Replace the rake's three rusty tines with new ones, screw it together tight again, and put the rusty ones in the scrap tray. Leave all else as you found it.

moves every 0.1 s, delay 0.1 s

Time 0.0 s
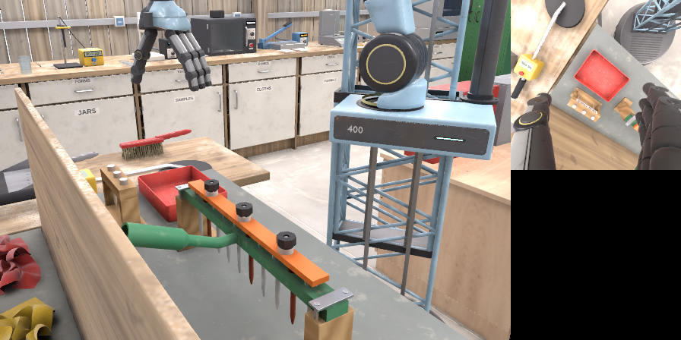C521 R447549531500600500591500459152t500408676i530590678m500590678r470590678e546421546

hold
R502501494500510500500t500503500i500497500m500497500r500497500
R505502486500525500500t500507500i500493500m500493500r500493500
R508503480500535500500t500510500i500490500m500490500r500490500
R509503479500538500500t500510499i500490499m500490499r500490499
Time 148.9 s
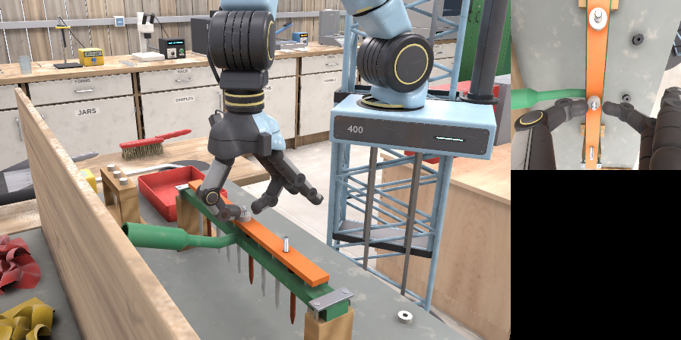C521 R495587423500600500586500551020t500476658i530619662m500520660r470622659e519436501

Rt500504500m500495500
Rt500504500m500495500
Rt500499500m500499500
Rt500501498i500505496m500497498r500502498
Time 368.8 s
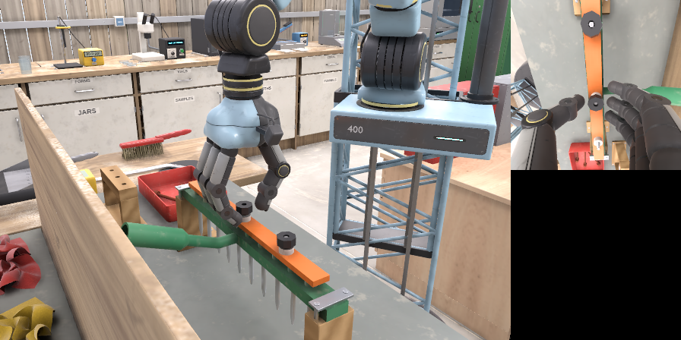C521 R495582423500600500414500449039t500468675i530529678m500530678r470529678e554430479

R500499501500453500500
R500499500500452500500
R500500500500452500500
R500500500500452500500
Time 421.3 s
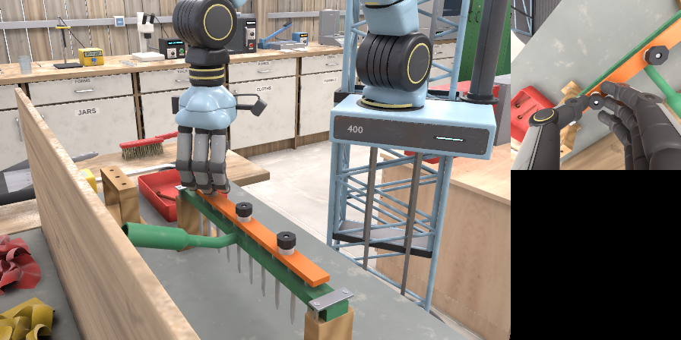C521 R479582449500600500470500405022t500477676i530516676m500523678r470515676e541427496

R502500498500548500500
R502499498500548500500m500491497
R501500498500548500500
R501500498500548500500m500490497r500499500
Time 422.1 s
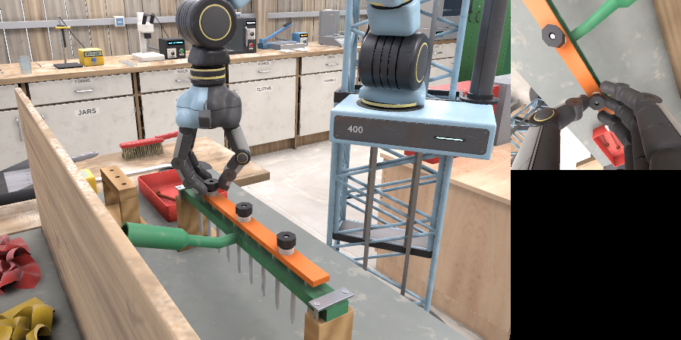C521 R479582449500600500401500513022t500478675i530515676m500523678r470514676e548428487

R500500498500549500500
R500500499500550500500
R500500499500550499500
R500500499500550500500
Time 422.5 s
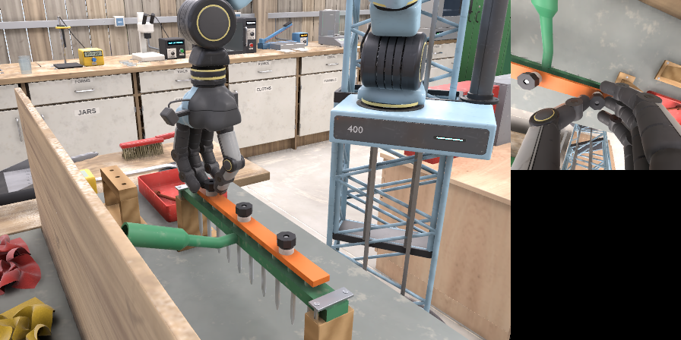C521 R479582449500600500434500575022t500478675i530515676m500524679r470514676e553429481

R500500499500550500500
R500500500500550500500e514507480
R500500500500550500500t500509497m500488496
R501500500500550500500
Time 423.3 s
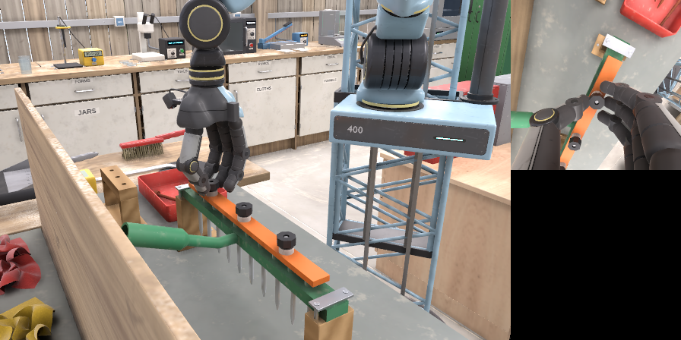C521 R479582448500600501568500573022t500478676i530515676m500523678r470514676e564435465

hold
hold
R500500500500500500500
hold
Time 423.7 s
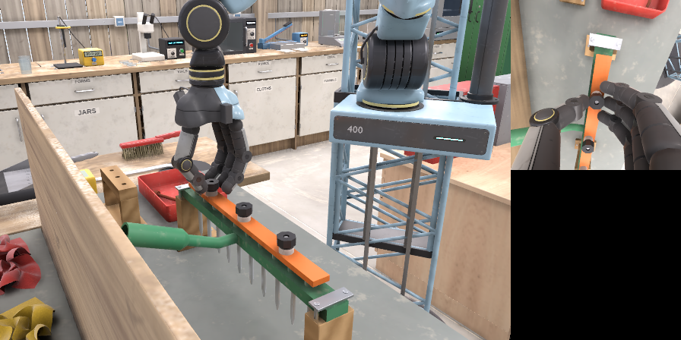C521 R479582448500600501580500560022t500478676i530515676m500523678r470514676e566437462

hold
hold
hold
R500500500500500500500
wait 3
R501500500500498500500t500506498m500492498
R502500500500496500500t500502500m500498500
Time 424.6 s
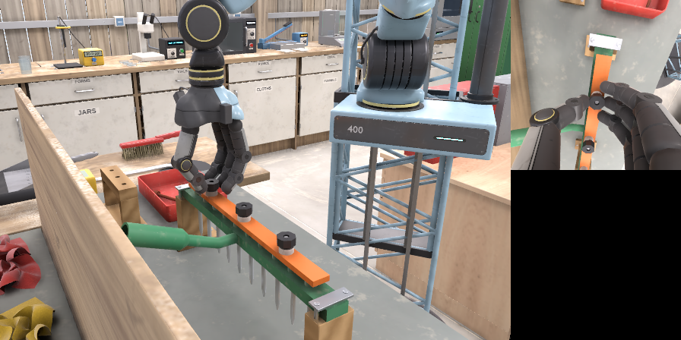C521 R479582448500600501580500560022t500478676i530515676m500523678r470514676e566437461

R503500500500495499500t500499500m500501500
R502500500500494499500i500501500r500501500
R501500500500486500500t500500499i500502500m500501500r500502500
R501500500499476500500t500500499m500502500
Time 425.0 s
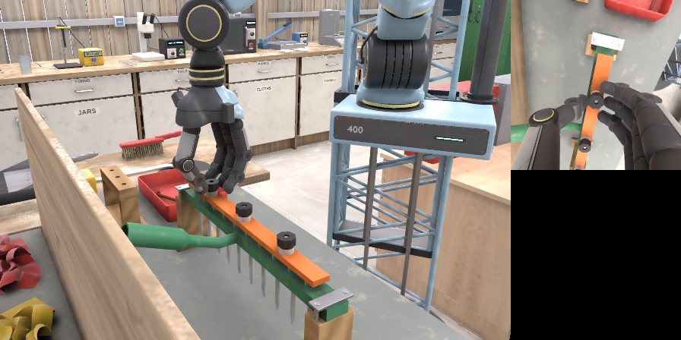C521 R479582448500600501576499565025t500476676i530515676m500524678r470514676e565437462

R501500501499464500500t500497499i500504500m500504500r500505500
R500499501500455500500t500493500i500509501m500507500r500511501
R500499500500450500500t500492500i500510502r500511501
R500499500500449501500t500495500i500509502m500502500r500509501
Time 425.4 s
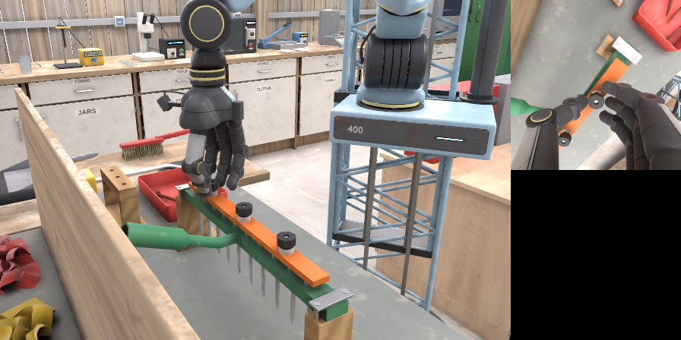C521 R479582449500600500536500593032t500473676i530520676m500528678r470520677e561433469

R499500500500450501500t500498500
R500500500500450500500
R500500500500450500500
R500499500500450500500i500501500
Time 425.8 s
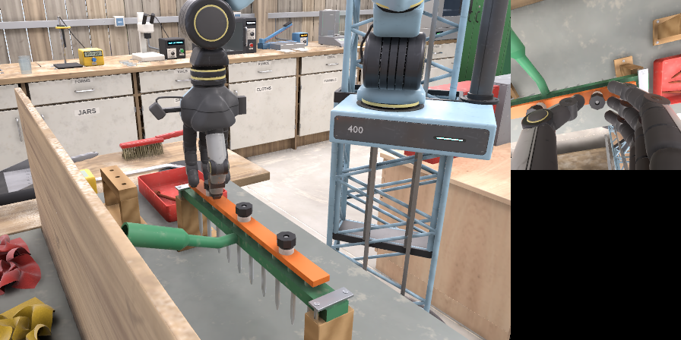C521 R479582448500600500464499593039t500468676i530528678m500530679r470529678e556430476

R500499501500450500500
R500500500500451500500
R500500500500452500500
R500500500500452500500
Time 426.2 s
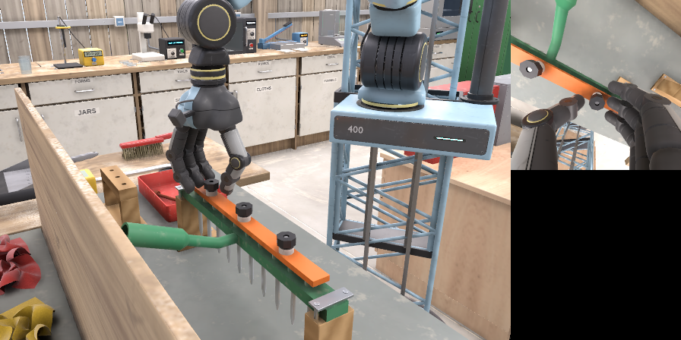C521 R479582448499600500411499546039t500468676i530529678m500530679r470529678e551429483

R500500500500452500500
R500500501500452499500
R500500501500452500500
R500500500500453500500
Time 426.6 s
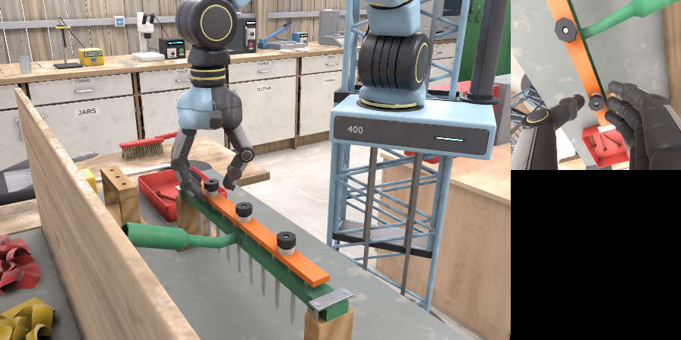C521 R479582448500600500403500477039t500468676i530529678m500530679r470529678e547428488

R500500500500453500500
R500500500500452500500
R500500500500452500500
R500499500500452500500
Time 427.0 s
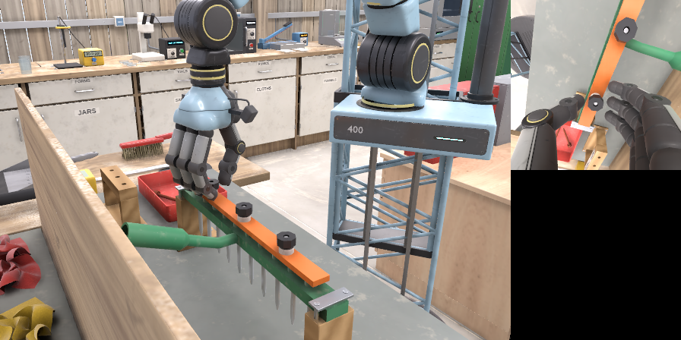C521 R479582448500600500440500420039t500468676i530529678m500530679r470529678e544427493

R500500500500452500500
R500500501500452500500
R500500500500452500500
R500500500500452500500
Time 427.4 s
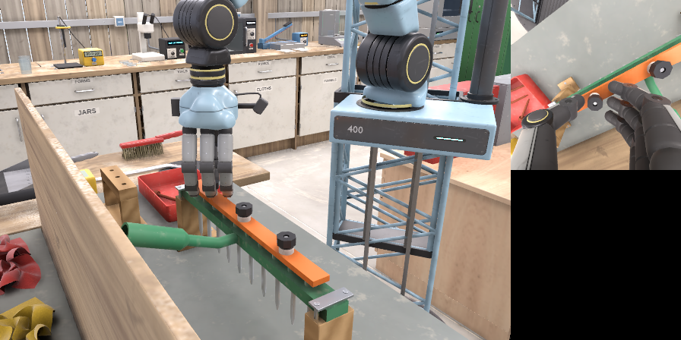C521 R479582449500600500506500400039t500468676i530529678m500530679r470529678e540427498

R500500500500452500500
R500500500501452500500
R500500500501452500500
R500500500500452500500
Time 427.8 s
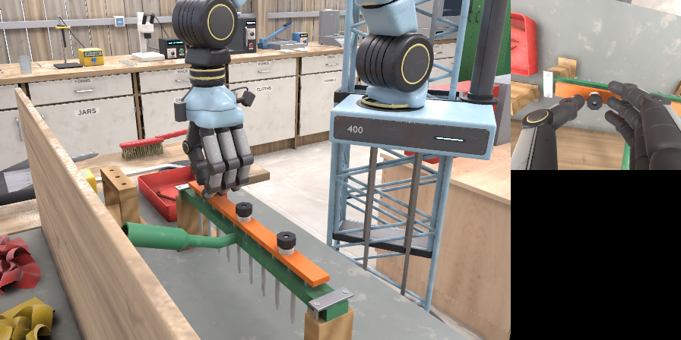C521 R479582448500600500569500428039t500468676i530529678m500530679r470529678e536427502

R500500501500452500500
R500500501500453500500
R500500500500453500500
R500500500500452500500
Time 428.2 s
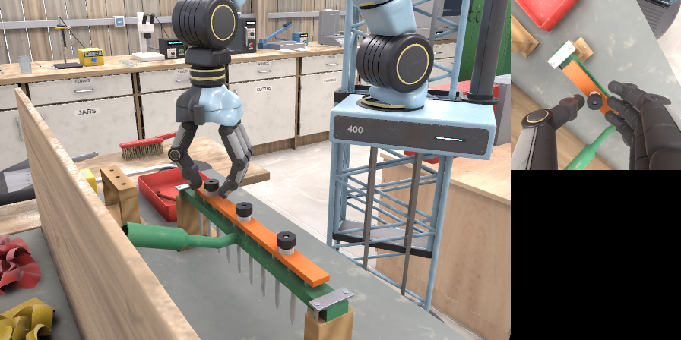C521 R479582449500600500599500489039t500468676i530529678m500530679r470529678e532428507

R500500500500451500500
R500500499500453500500
R500500500500470500500
R500500500500489500500
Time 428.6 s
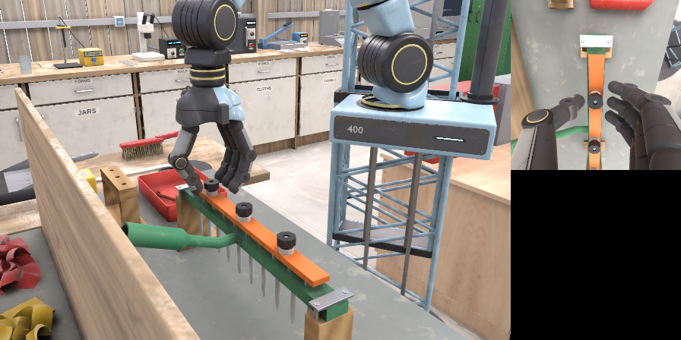C521 R479582448500600500583500556039t500468676i530529678m500530679r470529678e528429512

hold
hold
R499500501500502500500t500501500i500498500m500497499r500499500
R500500501500503500500t500505500i500495500m500494499r500496500
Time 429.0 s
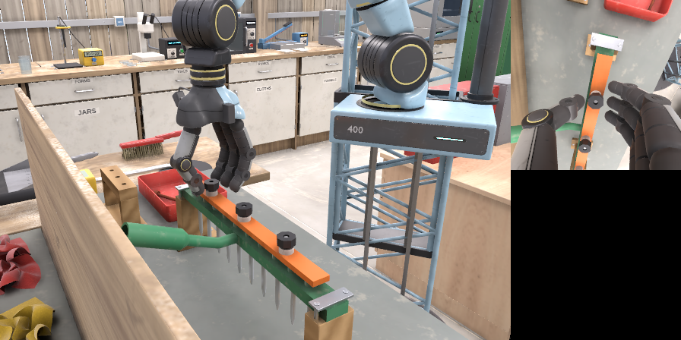C521 R479582448500600500577500564039t500468676i530529678m500530679r470529678e527429512

R500500500500504500500t500508500i500492500m500491500r500492500
R500499500500504500500t500511500i500490500m500489500r500490500
R500499500500504500500t500501500i500499500m500499500r500500501
R500500500500505500500t500504499i500499499m500499499r500500499
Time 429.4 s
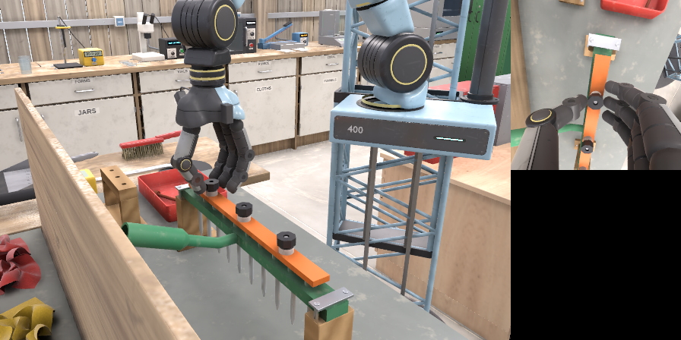C521 R479582449500600500580500560025t500474676i530522678m500522678r470522678e528429512

R500500500500514500500t500508497i500498499m500496498r500499499
R500500500500524500500t500511496i500495498m500495498r500496498
R501500500500536500500i500496499m500495498
R501499500500545500500t500510496i500496499m500493498r500496499
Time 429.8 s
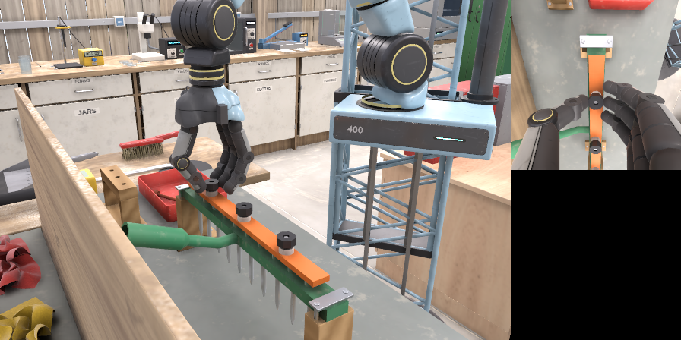C521 R479582448500600500590500543023t500476675i530519677m500523678r470520677e529429511

R501499500499549500500t500510497
R502499500499549500500r500498500
R502499500500549500500m500492498
R502500500500549500500
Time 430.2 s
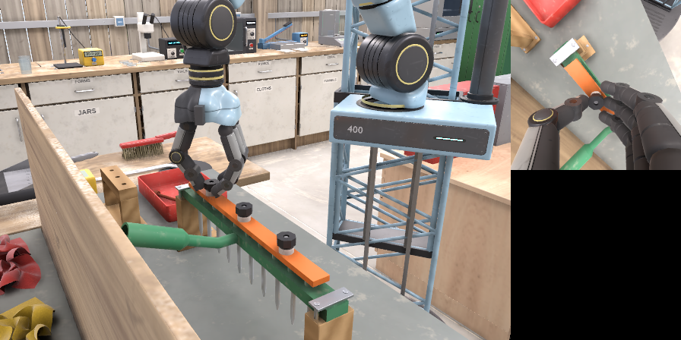C521 R479582449500600500597500477023t500477675i530516676m500523678r470517676e533428506

R502499500500548500500
R502499500500548500500
R502500499500548499500
R502500499500548499500i500499500r500499500
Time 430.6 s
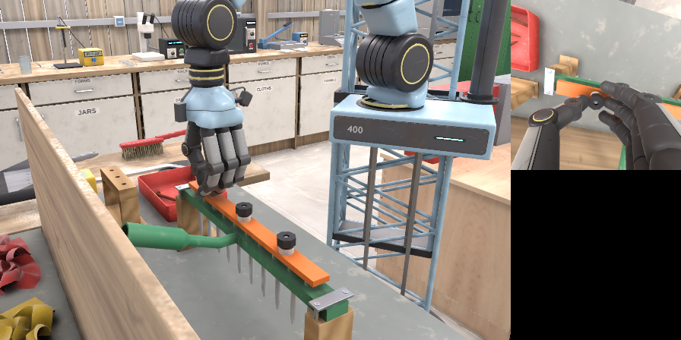C521 R479582449500600500560500420022t500477675i530515676m500522678r470517676e537427502

R502500499500548500500t500511496
R502499499500548500500
R502499499500549500500
R502500498500549500500
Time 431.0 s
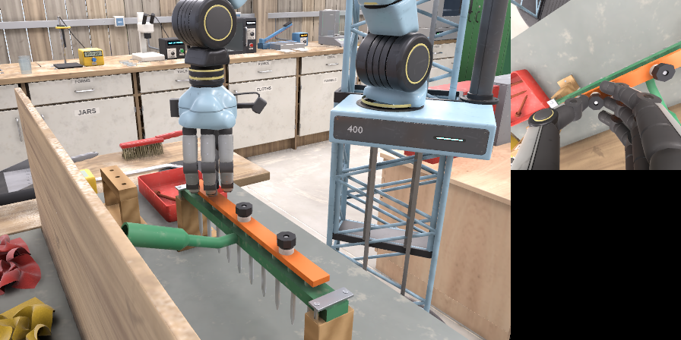C521 R479582449500600500495500400022t500477675i530515676m500522678r470516676e540427497

R502500498500548500500m500491497
R501500498500548500500
R501500498500548500500
R501499498500548500500
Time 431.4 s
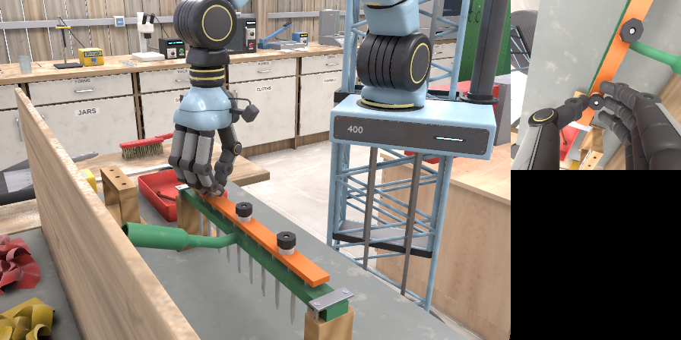C521 R479583449500600500431500427022t500477675i530515676m500523678r470516676e544427493

R501500498500548500500m500491498
R501500498500548500500
R501499498500548500500t500510497
R500500498500548500500
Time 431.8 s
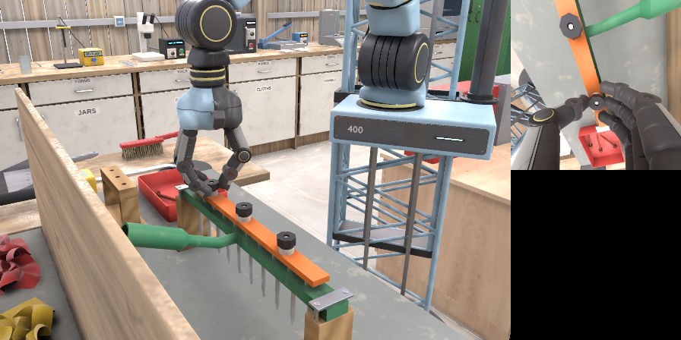C521 R479583449500600500401500488022t500478675i530515676m500523678r470516676e548428488

R500500499500549500500
R500500499499550500500i500499500m500489497r500499500
R500500499499550500500
R500500499500550500500
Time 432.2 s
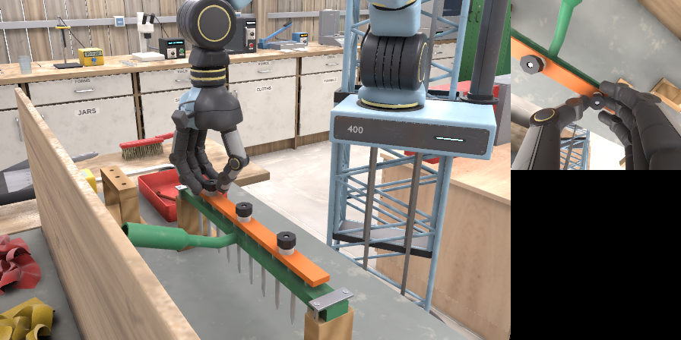C521 R479583449500600500417500556022t500479675i530514676m500524679r470516676e552429482

R500500499500550499500
R500500500500550499500m500488496r500499500
R500500500500550500500
R501500500500550500500
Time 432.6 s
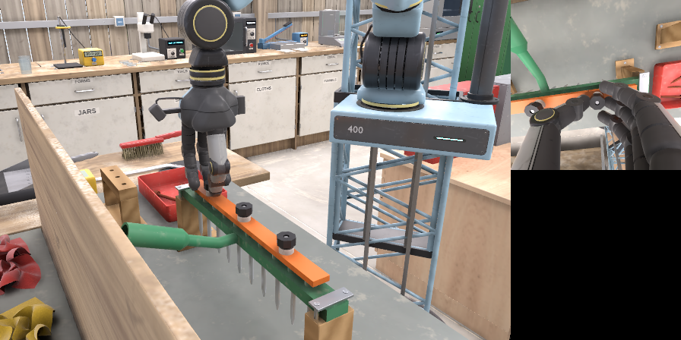C521 R479583448500600500476500597022t500479675i530514676m500524679r470515676e556431476

R501500500500550500500
R501500500500550500500
R502500500500551500500
R502500500500546500500
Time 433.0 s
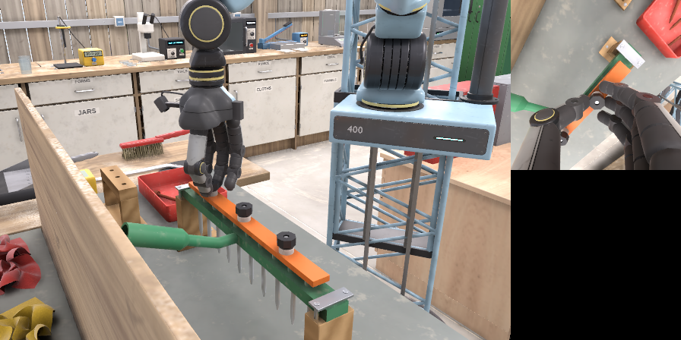C521 R479583448500600500546500589022t500478676i530514676m500524678r470514676e562434468

R502500500500527499500
R502500500500509500500
R502500500500501500500
hold
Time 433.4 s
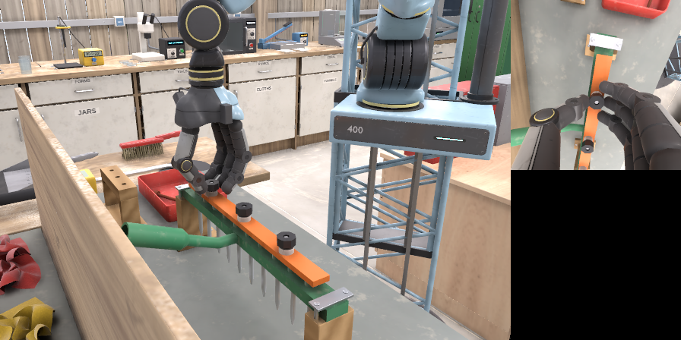C521 R479583449500600500580500561022t500478676i530514676m500523678r470514676e565437462

R500500500500500500500
hold
hold
hold
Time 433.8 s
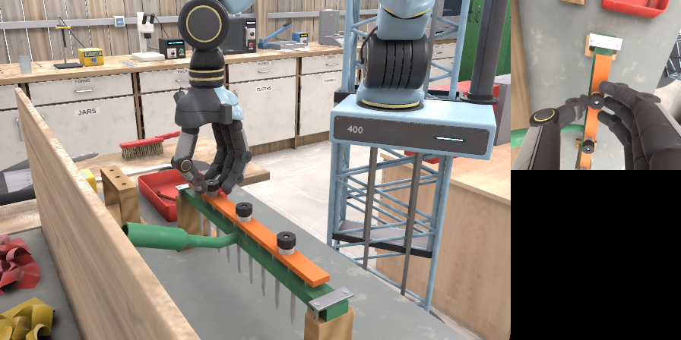C521 R479583448500600500580500560022t500478676i530514676m500523678r470514676e565437462

R500500500500500500500
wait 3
R502500500500498500500t500509497m500490497
R503500500500496500500t500504499m500496499
R502500500500495499500t500499500m500501500
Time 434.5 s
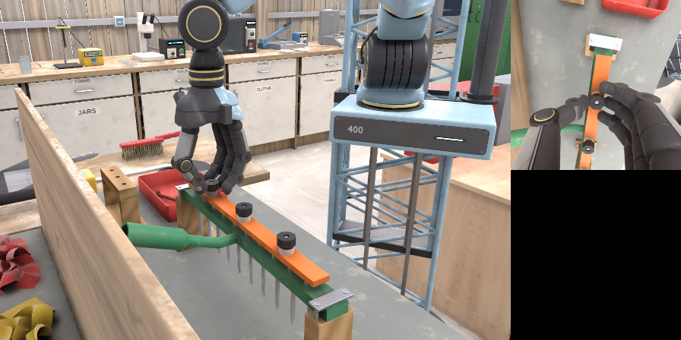C521 R479583449500600500579500561022t500478676i530514676m500523678r470514676e565437462

R502500500500494499500i500501500r500501500
R502500499500486500500i500502500m500501500r500502500
R501500500500475500500t500500499m500501500
R500500501500463500500t500498499i500503500m500503500r500503500
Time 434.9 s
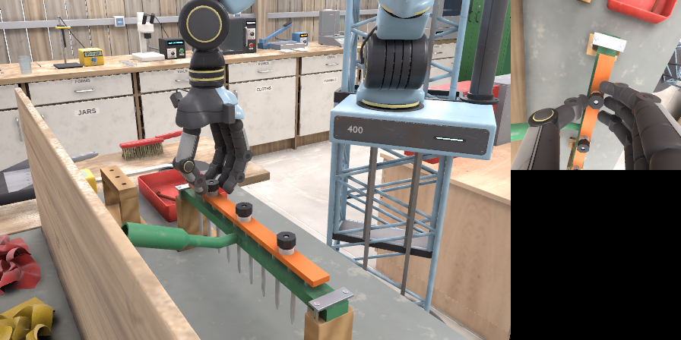C521 R479583448500600501572500570025t500476676i530514676m500524678r470515676e564436464

R500500501500455500500t500495500i500508501m500506500r500508501
R501499500500451500500t500492500i500512502m500506500r500511502
R500499500500451500500t500494500r500510501
R499500500499451500500t500497500i500507501m500500499r500507501
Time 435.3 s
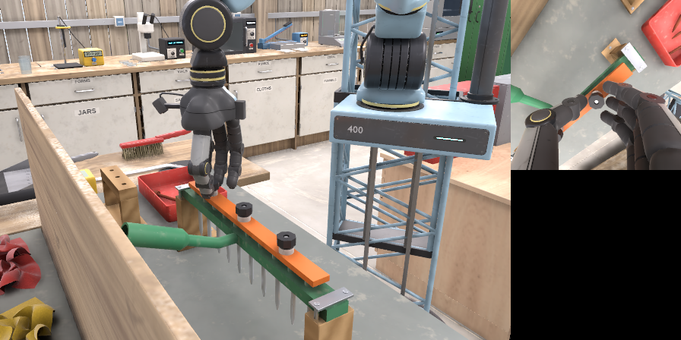C521 R479583449500600501519499598035t500471676i530522677m500529679r470522677e559433471

R500500500499450500500
R500499500500450500500m500499500
R500499500500451500500i500501500
R500500500500451500500
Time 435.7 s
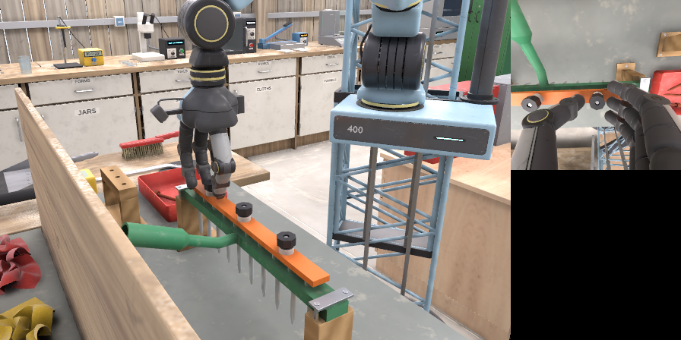C521 R479582448500600500449500586038t500468676i530529678m500529678r470529678e554430478

R500500501500450500500
R500500500500451500500
R500500500500452500500
R500500500500460500500
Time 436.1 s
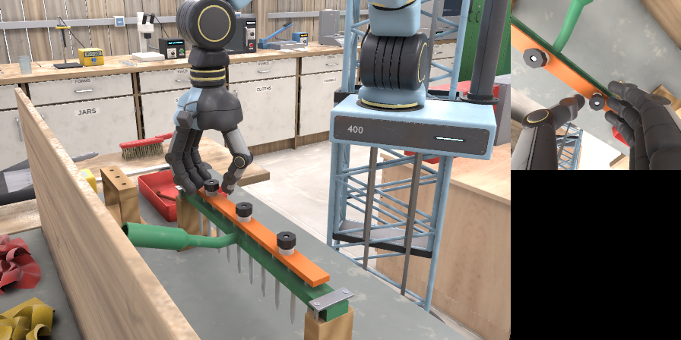C521 R479583448500600500405500530038t500468676i530529678m500530678r470529678e550428484

R500500501500477500500
hold
hold
hold
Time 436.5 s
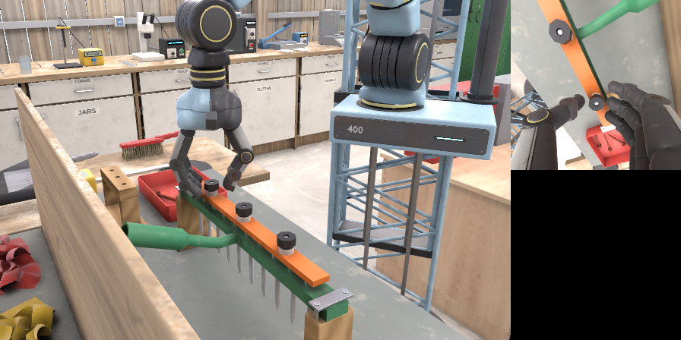C521 R479583449500600500400500493038t500468676i530529678m500530678r470529678e548428487

R500499500500502500500t500503500i500498500m500497500r500498500
R500499500500503500500t500506500i500494500m500493500r500494500
R500500500500504500500t500509500i500491500m500490500r500491500
R501500500500504500500t500511500i500489500m500489500r500489500
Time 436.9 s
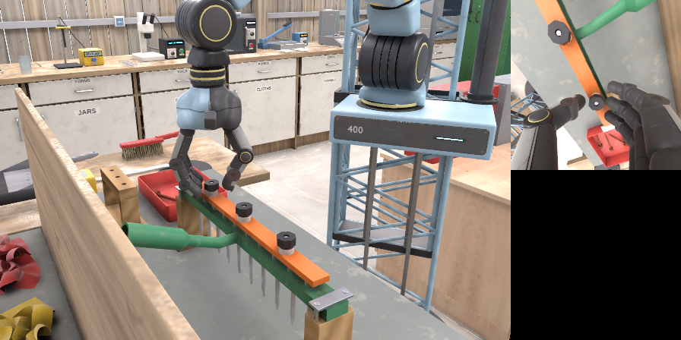C521 R479582449500600500400500495033t500470676i530527678m500527678r470527678e548428487

R501500500500504500500t500504500i500501500m500499499r500501500
R501500500500505500500t500505498i500500499m500496498r500500499
R500501500500514500500t500513493i500496497m500490495r500496497
R500500500500524500500t500522489i500489496m500484494r500489496
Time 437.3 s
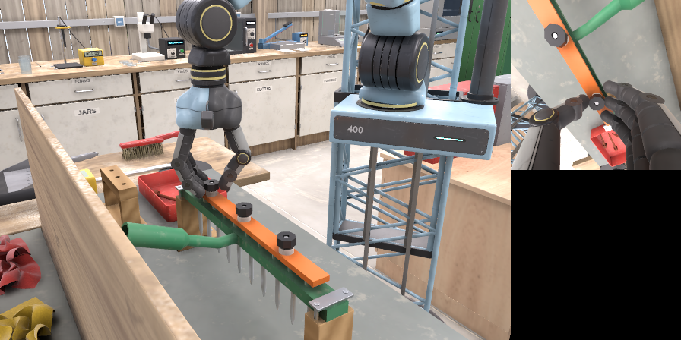C521 R479582448499600500400499501024t500477676i530522678m500524679r470522678e548428487

R500499500500536500500
R499499500499545500500t500521491i500492498m500481494r500492498
R499499500499549500500m500480494
R499499501500550499500m500479494
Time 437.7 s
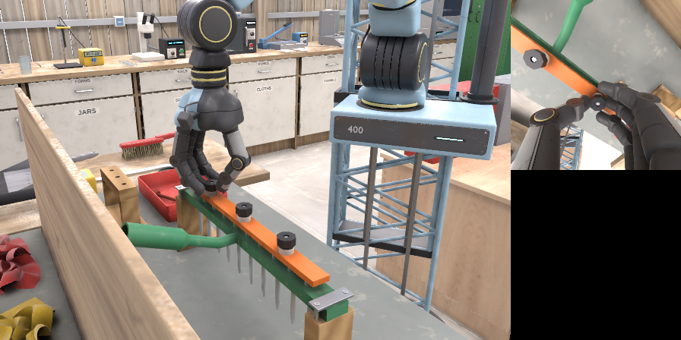C521 R480583448499600500412499547021t500481674i530511674m500525678r470511674e551429483

R499499501500550499500i500498500r500498500
R500499502500550500500t500520491m500477493
R500499502500550500500i500498500
R500499502500551499500
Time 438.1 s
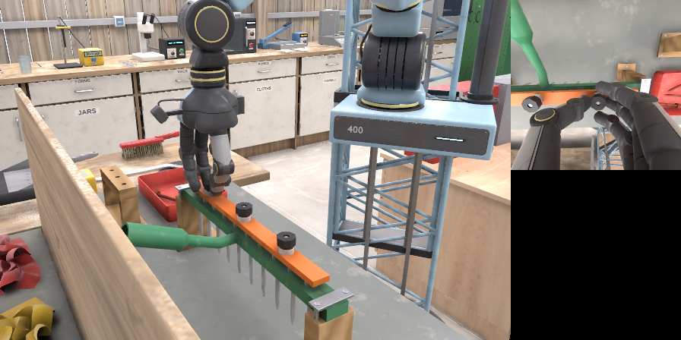C521 R479583448499600500464500593022t500481674i530508674m500526679r470508674e556430477

R498499500500482500500r500499500
R497500501500461501500t500521491
R496499501i500499500m500476492r500498500
Rt500520491i500498499m500475491
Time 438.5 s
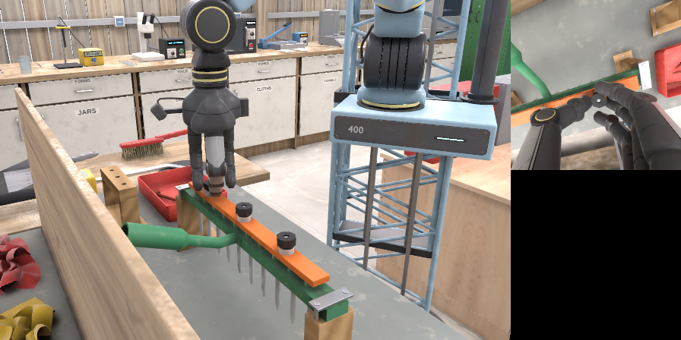C521 R481583448500600501475499597019t500482674i530507674m500524679r470507674e557431475

hold
R499500500500500500500
hold
hold
